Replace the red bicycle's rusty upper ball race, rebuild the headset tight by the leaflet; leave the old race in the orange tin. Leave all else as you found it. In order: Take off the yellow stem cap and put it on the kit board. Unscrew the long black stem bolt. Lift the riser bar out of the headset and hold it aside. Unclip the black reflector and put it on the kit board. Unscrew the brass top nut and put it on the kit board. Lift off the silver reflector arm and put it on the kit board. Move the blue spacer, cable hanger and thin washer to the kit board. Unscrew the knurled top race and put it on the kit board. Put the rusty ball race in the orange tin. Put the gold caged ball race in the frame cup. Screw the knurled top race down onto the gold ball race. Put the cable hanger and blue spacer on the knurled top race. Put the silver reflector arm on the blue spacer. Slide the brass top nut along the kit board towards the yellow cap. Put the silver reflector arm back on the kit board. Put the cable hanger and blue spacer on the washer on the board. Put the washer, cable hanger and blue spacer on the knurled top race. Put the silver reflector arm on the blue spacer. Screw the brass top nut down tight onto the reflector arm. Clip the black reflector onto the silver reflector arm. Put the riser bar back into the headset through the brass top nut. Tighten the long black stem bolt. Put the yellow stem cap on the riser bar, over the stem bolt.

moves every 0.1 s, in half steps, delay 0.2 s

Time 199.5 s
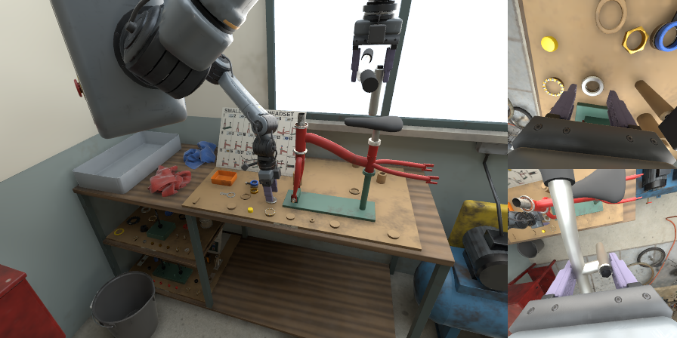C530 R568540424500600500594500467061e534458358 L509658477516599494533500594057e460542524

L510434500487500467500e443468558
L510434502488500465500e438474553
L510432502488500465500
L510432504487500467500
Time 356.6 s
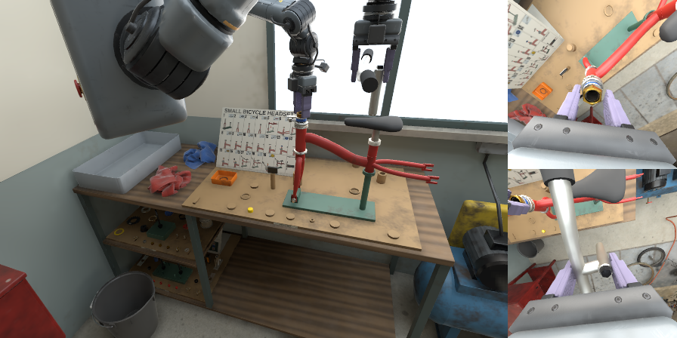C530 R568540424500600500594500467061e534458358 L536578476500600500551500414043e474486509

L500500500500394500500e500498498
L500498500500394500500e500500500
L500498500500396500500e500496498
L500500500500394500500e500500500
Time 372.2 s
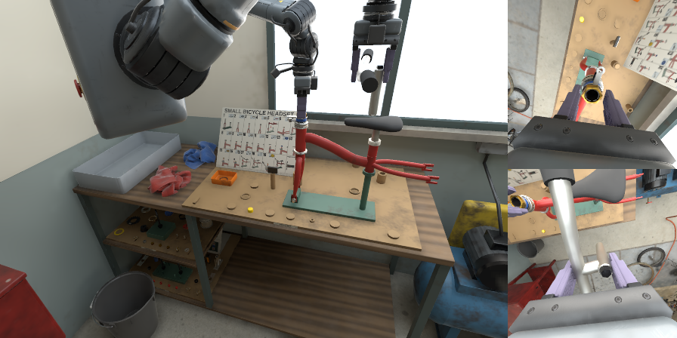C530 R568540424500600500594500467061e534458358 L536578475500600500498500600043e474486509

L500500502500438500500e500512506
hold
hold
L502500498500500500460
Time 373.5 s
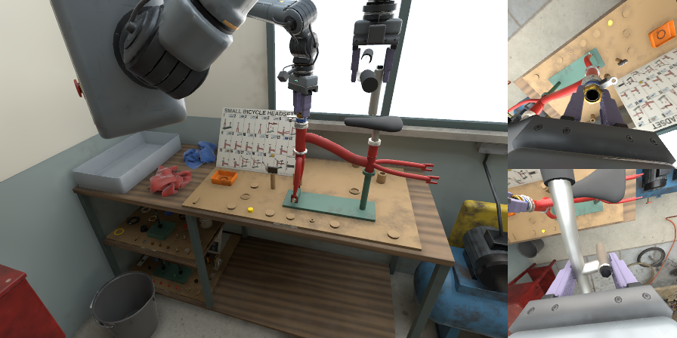C530 R568540424500600500594500467061e534458358 L536578475500600500453500588031e474489510

L500500500500516500500
L500500500500536500500
L500500500500566500500
L502500500500592500500e496474490
L502500500500604500500
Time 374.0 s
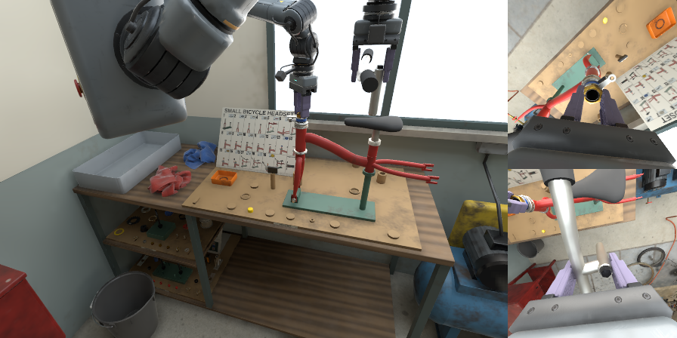C530 R568540424500600500594500467061e534458358 L536578475500600500479500598031e474488510

L500500502500606500500
L500500502500606500500e497472486
L500500502500606500500
L502500502500606500500
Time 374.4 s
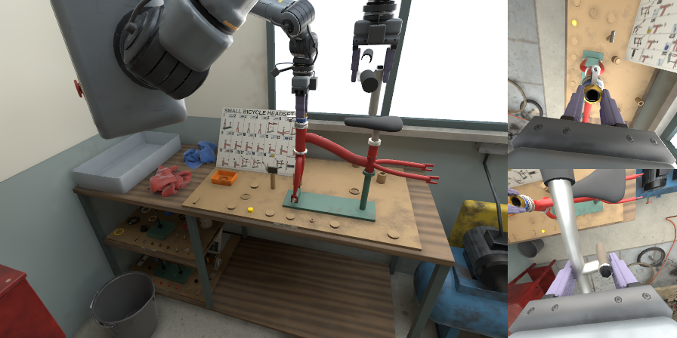C530 R568540424500600500594500467061e534458358 L536578475500600500555500584031e473482507

L502500502500606500500e497470480
L502500502500606500500
L502500502500606500500
L502500502500606500500
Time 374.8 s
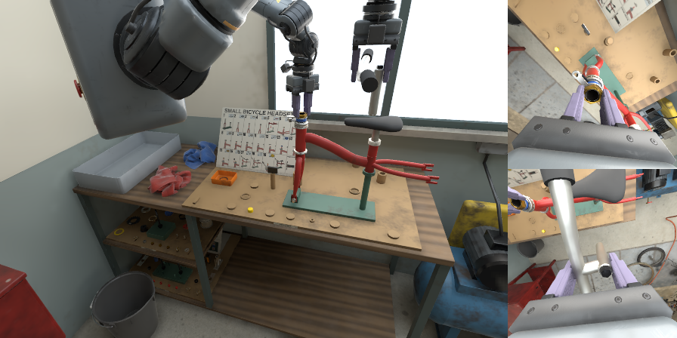C530 R568540424500600500594500467061e534458358 L536578475500600500598500518031e473476503

L502500502500606500500e499486486
L502500502500606500500e500496496
L502500502500606500500e502504502
L502500502500606500500e500502502
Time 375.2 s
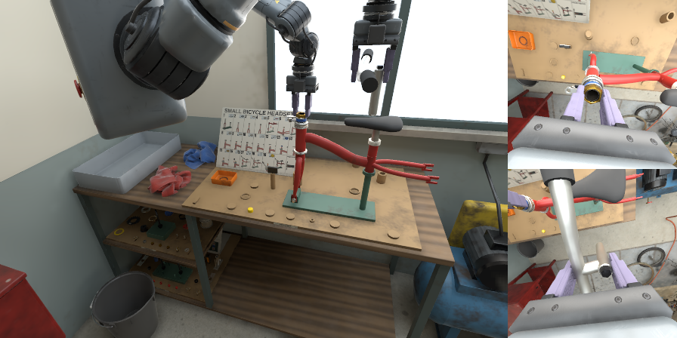C530 R568540424500600500594500467061e534458358 L536578475500600500581500441031e472473500

L502500502500606498500e500500500
L502500502500606498500e500502502
L502500502500606498500e500498500
L502500502500606500500e500498498
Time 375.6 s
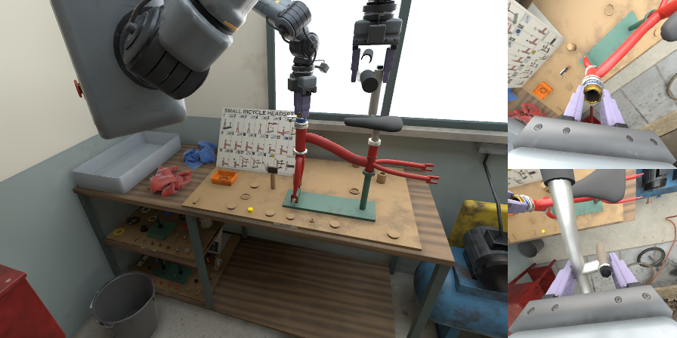C530 R568540424500600500594500467061e534458358 L536578475500600500514500401031e472473500

L502500502500606500500e500502502
L502500500500606500500e500504504
L502500500500606500500e500500502
L502500500500606500500e500498498
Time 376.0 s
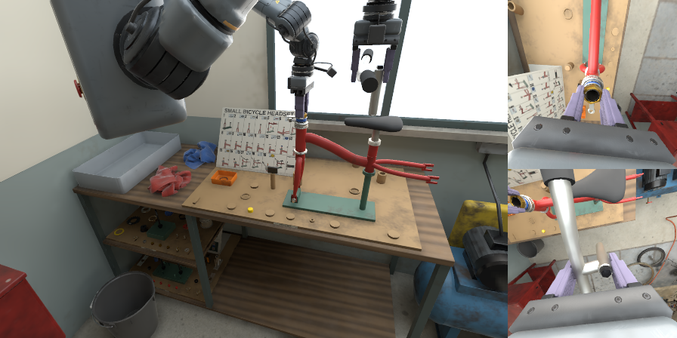C530 R568540424500600500594500467061e534458358 L536578475500600500438500421031e472473500

L502500502500606500500e498498500
L502500500500606500500e498498500
L502500500500602500500e500500502
L502500500500578500500
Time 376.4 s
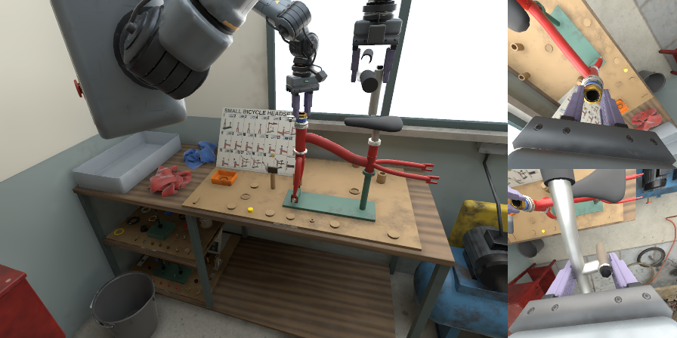C530 R568540424500600500594500467061e534458358 L536578475500600500401500490031e472472500

L502500500500552500500
L502500500500540500500
L502500500500538500500
L500500500500540500500
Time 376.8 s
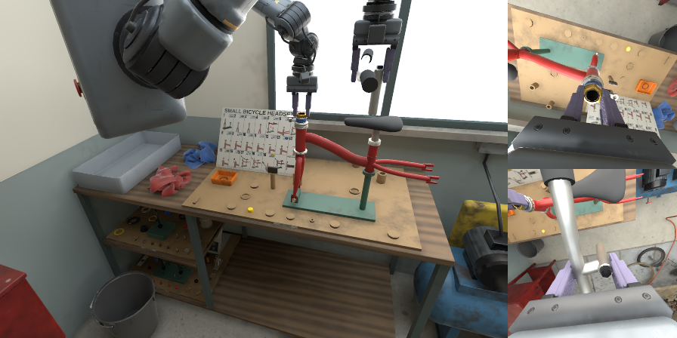C530 R568540424500600500594500467061e534458358 L536578475500600500406500534031e472471499

L500500500500538500500
L500500500500524500500
hold
L502500500500506500500
